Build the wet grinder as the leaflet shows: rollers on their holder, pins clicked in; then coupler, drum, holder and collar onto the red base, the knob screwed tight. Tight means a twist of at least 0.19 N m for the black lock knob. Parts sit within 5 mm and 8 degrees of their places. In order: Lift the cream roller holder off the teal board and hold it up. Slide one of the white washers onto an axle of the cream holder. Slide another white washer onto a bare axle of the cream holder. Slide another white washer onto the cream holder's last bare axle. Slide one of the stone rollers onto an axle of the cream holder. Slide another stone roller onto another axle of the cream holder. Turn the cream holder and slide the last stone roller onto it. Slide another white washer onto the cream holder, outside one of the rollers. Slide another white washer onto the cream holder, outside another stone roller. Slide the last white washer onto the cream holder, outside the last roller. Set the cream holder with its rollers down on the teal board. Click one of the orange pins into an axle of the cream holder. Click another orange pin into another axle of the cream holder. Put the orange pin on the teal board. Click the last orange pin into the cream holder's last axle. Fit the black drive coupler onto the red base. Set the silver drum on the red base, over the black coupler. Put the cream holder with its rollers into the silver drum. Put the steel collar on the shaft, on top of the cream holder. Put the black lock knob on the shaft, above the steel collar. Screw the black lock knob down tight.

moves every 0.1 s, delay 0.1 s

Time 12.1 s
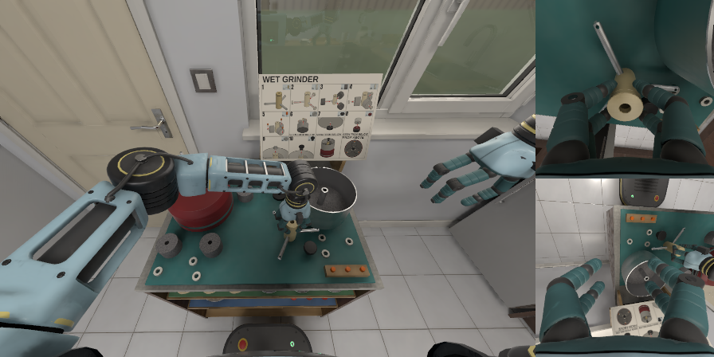C547 R589578305476597504404476487059t519462631i519538631m481538631r481462631e624544233 L517634319500600500598500518018t520517629i519483631m481484630r481516630e445560299

R439521496504465504500e501541538 Li502539474m502537475r502462475
R437515496505463501500e497530543 Li502539474m502537475r502462475e502499501
R438510494506463498500e493519545 Li502539474m502537475r502462475e502499501
R443506492507463495500e490507545 Li502539474m502537475r502462475e502500501
R450503490507464492500e489498543 Li502539474m502537475r502462475
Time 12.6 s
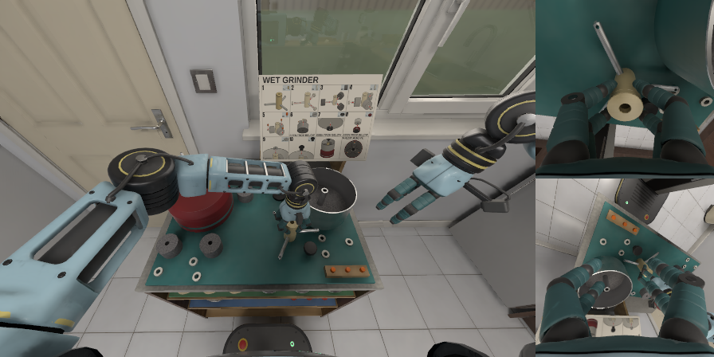C547 R566586304473596496422476442059t519462631i519538631m481538631r481462631e623556249 L517634319500600500598500518018t520517629i519483631m481484630r481516630e445560299

R458501489507467490500e487490539 Li502539474m502537475r502462475e501498500
R466501489507470489500e486486534 Li502539474m502537475r502462475
R473501489506474488500e487483529 Li502539474m502537475r502462475
R480501490506478489500e488483523 Li502539474m502537475r502462475
R486500492505482490500e488483519 Lt498476488i502539474m502537475r502462475
